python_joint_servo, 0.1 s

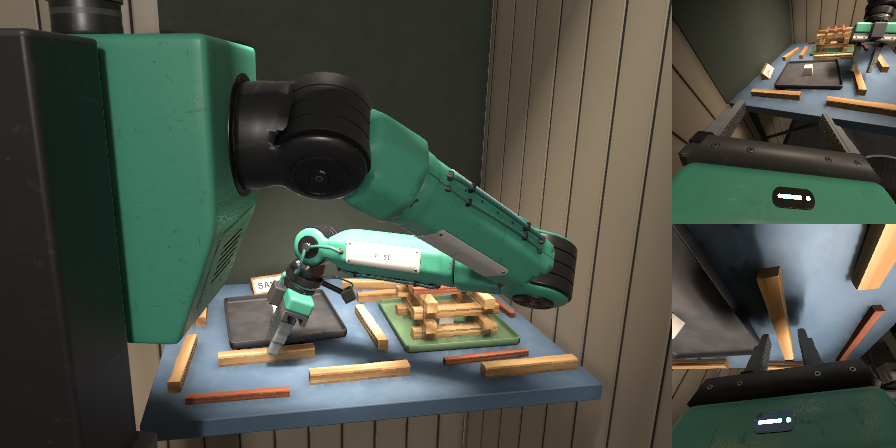R joints 38 51 -70 125 -117 67 -42, 386 -119 40, -2 42 -91, -95 -29 -11, 40. L joints -23 50 -4 121 111 -30 88, 446 243 113, 57 -79 -24, -81 -49 -30, 110. Torso joints 712. Base. Camera -540 -313 510, 96 8 -25, 8 -100 0
right.servo_j([0.666, 0.882, -1.225, 2.184, -2.049, 1.166, -0.731])
right.gripper.move(0.040)
left.servo_j([-0.393, 0.866, -0.078, 2.107, 1.943, -0.519, 1.538])
left.gripper.move(0.110)
torso.move(0.712)
base.move(0.000, 0.000, 0.000)

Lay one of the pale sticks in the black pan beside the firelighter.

right.servo_j([0.651, 0.861, -1.238, 2.160, -2.073, 1.153, -0.738])
